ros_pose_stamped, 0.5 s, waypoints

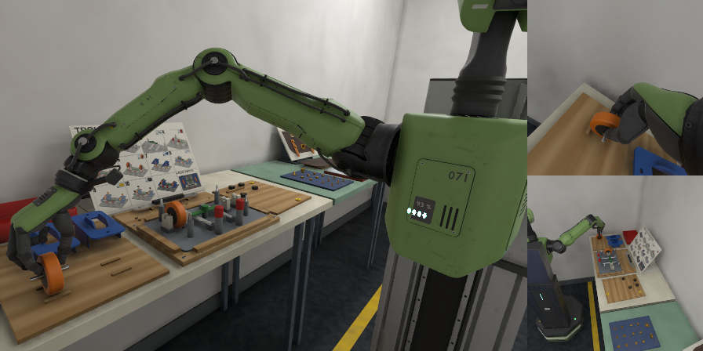R 587 -470 71, 0 0 -100, 99 14 0, 19, tips 15 29 125, 24 63 126, 6 63 125, -10 40 66. Base. Camera 614 130 383, -65 -71 -26, -75 66 6
pose: {position: {x: 0.5869, y: -0.4696, z: 0.0714}, orientation: {x: -0.655, y: -0.756, z: 0.000, w: 0.001}}
gripper: {position: 0.0193}
thumb: {thumb_x: 0.0153, thumb_y: 0.0286, thumb_z: 0.1245}
index: {index_x: 0.0237, index_y: 0.0628, index_z: 0.1255}
middle: {middle_x: 0.0064, middle_y: 0.0630, middle_z: 0.1252}
ring: {ring_x: -0.0101, ring_y: 0.0400, ring_z: 0.0657}
base: {forward: 0.0000, left: 0.0000, turn_left: 0.000}

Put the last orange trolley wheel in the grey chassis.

pose: {position: {x: 0.5869, y: -0.4692, z: 0.0897}, orientation: {x: -0.644, y: -0.765, z: -0.011, w: 0.006}}
gripper: {position: 0.0019}
thumb: {thumb_x: 0.0173, thumb_y: 0.0526, thumb_z: 0.1165}
index: {index_x: 0.0217, index_y: 0.0508, index_z: 0.1215}
middle: {middle_x: 0.0054, middle_y: 0.0550, middle_z: 0.1212}
ring: {ring_x: -0.0100, ring_y: 0.0401, ring_z: 0.0604}
